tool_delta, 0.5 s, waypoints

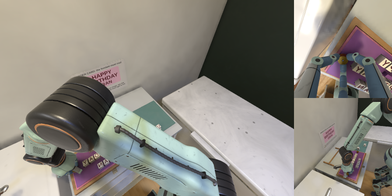R -356 678 153, 0 100 0, 78 0 63, 20, tips 0 -18 146, 15 10 146, -15 10 146. Base. Camera 1544, 0 73 68, 100 0 0

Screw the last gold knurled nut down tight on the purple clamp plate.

R500500492501501562516t500490501i508505501m491505501
